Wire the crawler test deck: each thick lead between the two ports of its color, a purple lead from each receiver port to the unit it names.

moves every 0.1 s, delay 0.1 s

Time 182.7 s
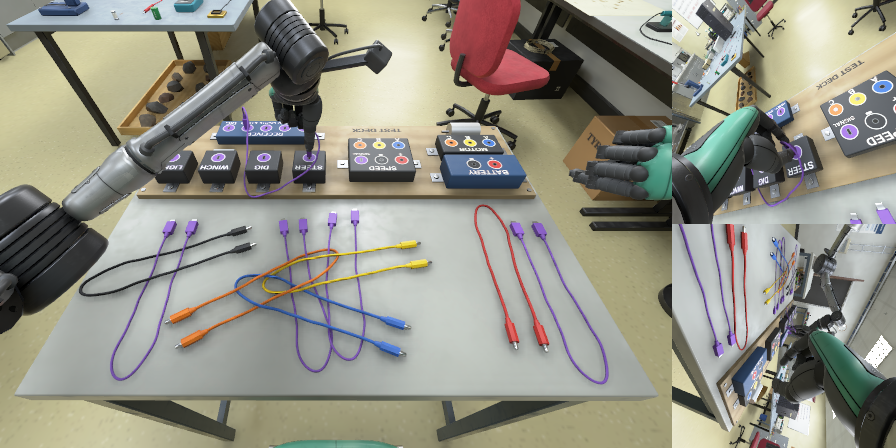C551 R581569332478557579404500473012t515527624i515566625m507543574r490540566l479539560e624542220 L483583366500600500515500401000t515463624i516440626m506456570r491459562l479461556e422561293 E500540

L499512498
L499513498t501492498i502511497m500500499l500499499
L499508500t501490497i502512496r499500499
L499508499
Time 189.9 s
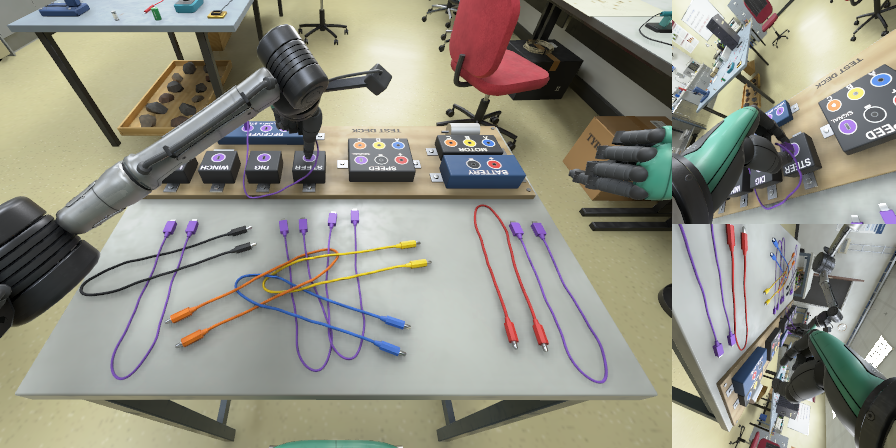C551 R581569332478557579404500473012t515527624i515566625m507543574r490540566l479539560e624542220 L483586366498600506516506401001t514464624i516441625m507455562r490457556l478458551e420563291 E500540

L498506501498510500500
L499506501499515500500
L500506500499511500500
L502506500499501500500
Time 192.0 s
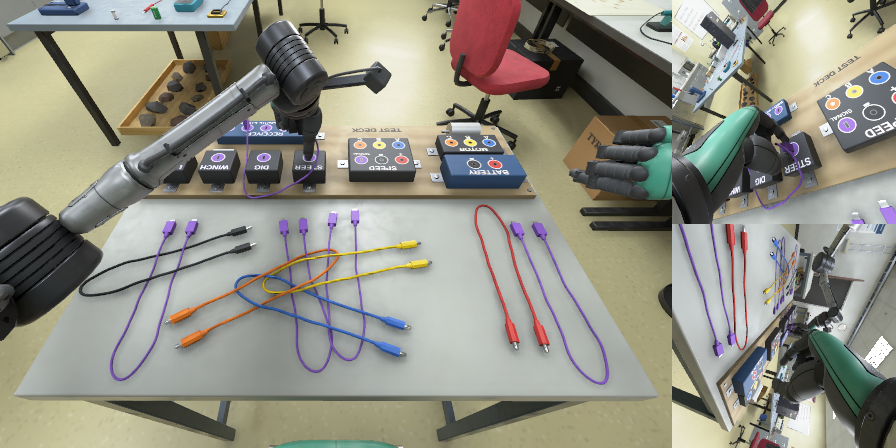C551 R581569332478557579404500473012t515527624i515566625m507543574r490540566l479539560e624542220 L483586365498600504512504401006t514468625i516438626m507455562r490457556l478458551e420563291 E500540

L501488501497500499500t500502500i499499500m500500502r500501502l500501501
L502489500497500499500t501501500m500501505r500502503l500502503
L501493500498500499500m500503506r500503505l501502506
Lm500501504r500502506l500501504
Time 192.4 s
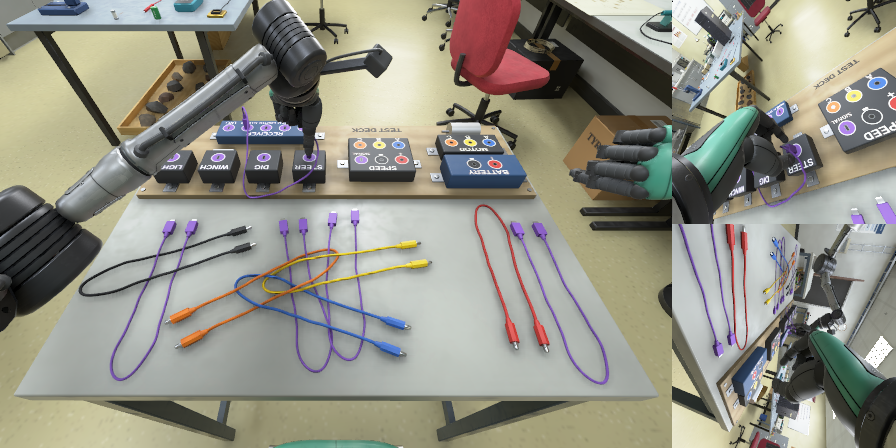C551 R581569332478557579404500473012t515527624i515566625m507543574r490540566l479539560e624542220 L483582365499600501512501401009t514470625i515436626m507455563r490457557l478458552e421560292 E500540

Lm500500502
Lm500500502r500499503l500500502
Lr500500502
Lm500500502r500500502
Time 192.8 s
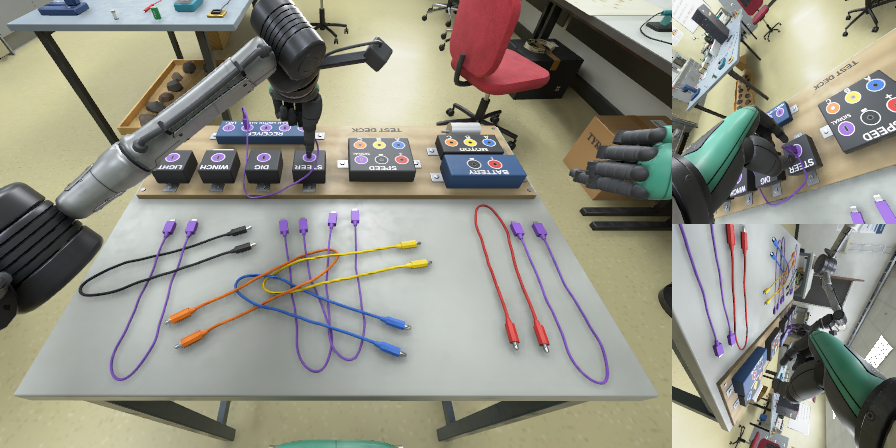C551 R581569332478557579404500473012t515527624i515566625m507543574r490540566l479539560e624542220 L483581365500600499512499401009t515470625i515436626m507457569r490460564l478460557e422560293 E500540

Lm500500502l500500501
L499499500t500494500i501506500m499499505l500501502
L498498501
L497498501t500494500i501507500
Lt500497499i500504499
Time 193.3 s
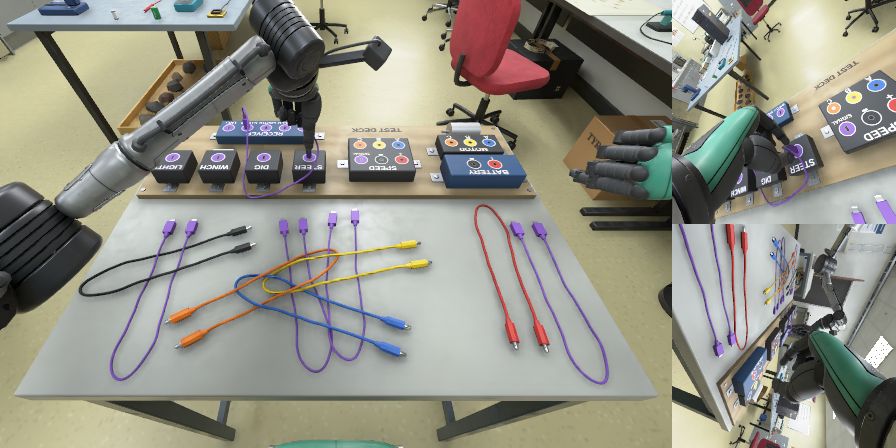C551 R581569332478557579404500473012t515527624i515566625m507543574r490540566l479539560e624542220 L483581365500600499512499401003t515466625i516440626m506457574r490460566l478461559e421560293 E500540

L499501500t501491497i501510497m500500498r500500499l501500498
L500503500t500499500i500501500m501500500r500500501l501500500
L500504500
L500506500t501494498i501507498m500500499r500500499l500500499
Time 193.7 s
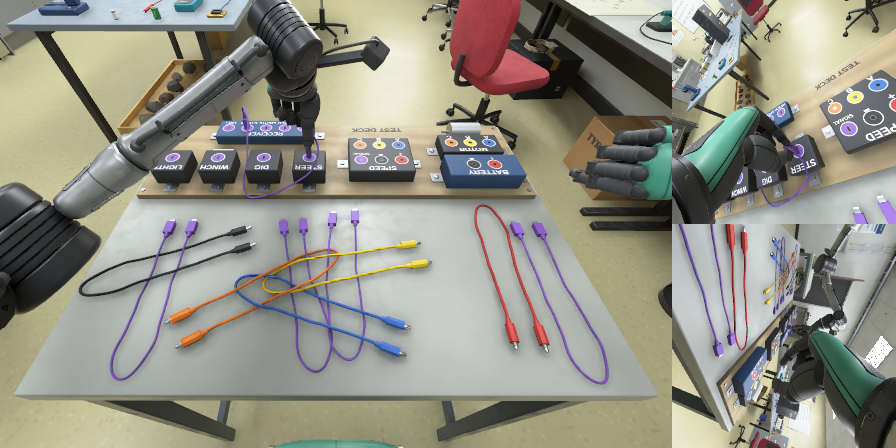C551 R581569332478557579404500473012t515527624i515566625m507543574r490540566l479539560e624542220 L483581366500600499512499401000t515463624i516444626m506456574r491460566l479461559e421560293 E500540

L500505500t501487496i502513495m500500497r500500497l500500497
Lt501491497i502510497
Lt501493498i501507498m500500497r500500497l501500497
L500505499t501496499i501504499m500500497r500500497
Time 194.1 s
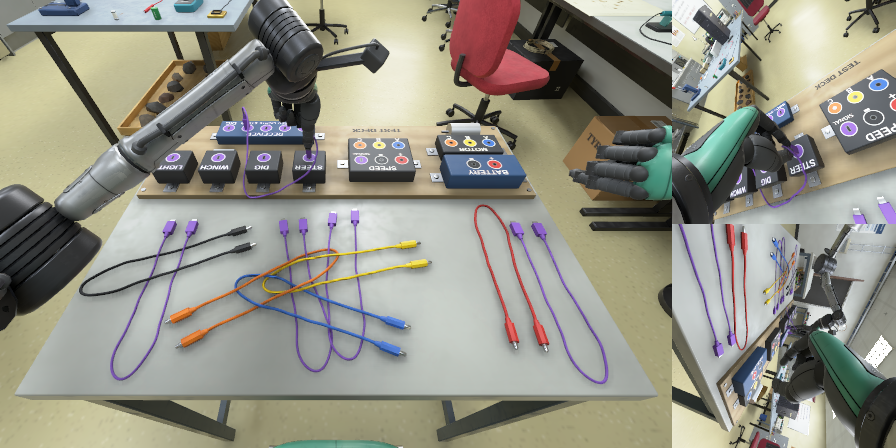C551 R581569332478557579404500473012t515527624i515566625m507543574r490540566l479539560e624542220 L483582366500600500512500401000t515462624i516446625m507456571r491460563l479461557e421560293 E500540

Lt500497499m500500497l500499498
Lt500495499r499499498
Lt501489496i502510496
Lt502482494i503516493m500500498l500499499
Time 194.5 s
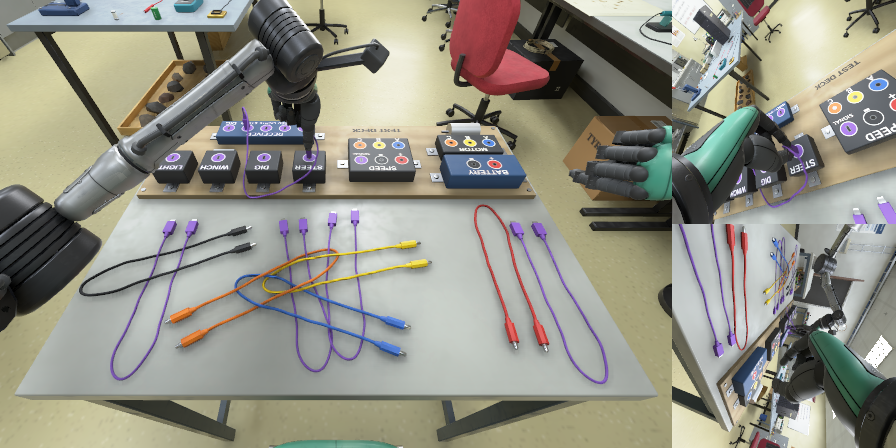C551 R581569332478557579404500473012t515527624i515566625m507543574r490540566l479539560e624542220 L483582366500600500512500401000t515462624i517446625m507456568r490460560l479460554e421561293 E500540

Lt502481492i503519491m500500497r500499498l500499498
Lm500500497r500499497
L500507499m500500497l500499498
L501510499t502482493m500499498r500499498
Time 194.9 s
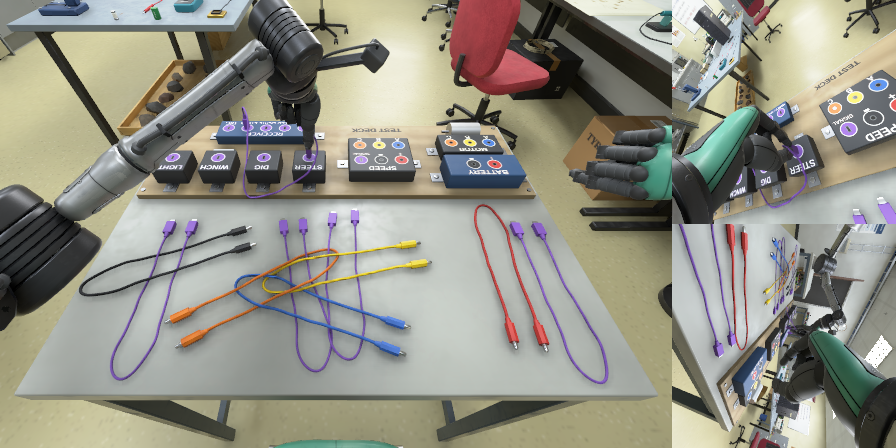C551 R581569332478557579404500473012t515527624i515566625m507543574r490540566l479539560e624542220 L483582366500600500512500401000t515461624i518447625m507456565r490458558l478459553e421560292 E500540

L500512499m500499498l500499499
L500514499
L499516499
L499518499
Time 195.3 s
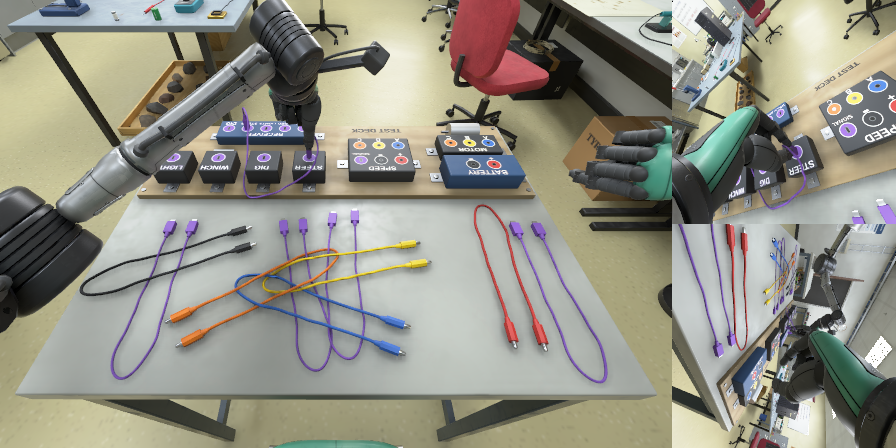C551 R581569332478557579404500473012t515527624i515566625m507543574r490540566l479539560e624542220 L483582367500600501512501401000t515461624i518447625m507455563r490458557l478458551e421561293 E500540

L499517499
L499514499
L499509499
L499504499
L499503499
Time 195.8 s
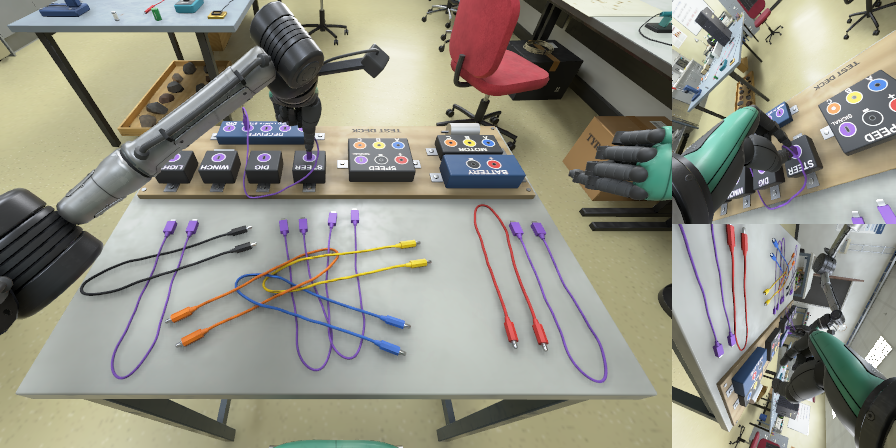C551 R581569332478557579404500473012t515527624i515566625m507543574r490540566l479539560e624542220 L483583366500600501512501401000t515461624i518447625m507455563r490458557l478458551e421561293 E500540

hold
hold
L500503499
hold
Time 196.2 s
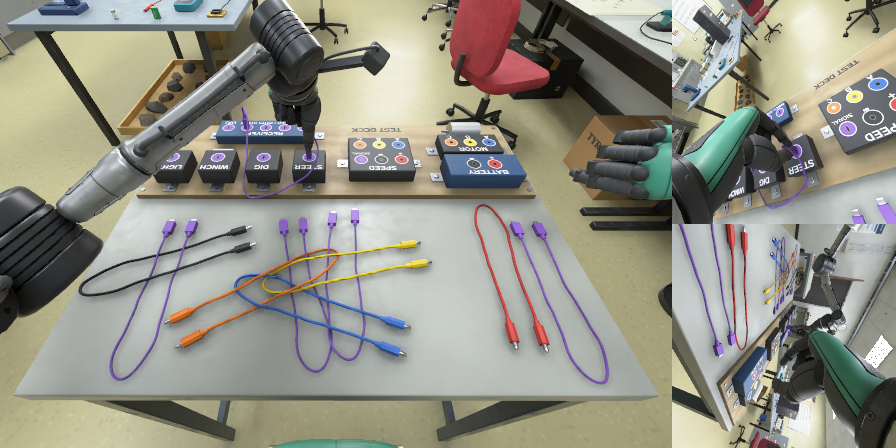C551 R581569332478557579404500473012t515527624i515566625m507543574r490540566l479539560e624542220 L483582366500600500512500401000t514461624i518447625m507455563r490458557l478458551e421561292 E500540

R497500501 Lt502484494i501516493m500500501
R492501502 L500501499t501495497i500504497m500501505r500500503l500501501
R485501504 Lt501507500i499492500m500500506r500501504l501502504
R480501506499500499500 L499500500t501511501i498488501m500501506r500502508l501502505
